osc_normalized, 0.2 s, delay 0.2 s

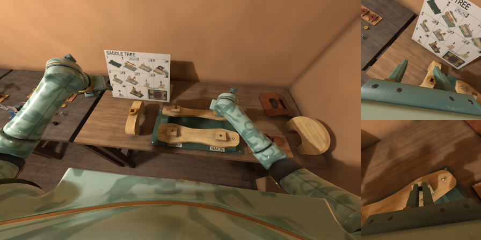R 533 -167 124, 56 -15 -81, -26 -97 0, 10. L 463 404 274, 58 23 -78, 37 -93 0, 66. Base. Camera 93 8 651, 55 6 -84, 11 -99 0

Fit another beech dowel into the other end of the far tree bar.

[-0.002, -0.001, -0.025, 0.000, 0.000, 0.000, 0.99, 0.000, 0.000, 0.000, 0.000, 0.000, 0.000, -0.20, 0.000, 0.000, 0.000]
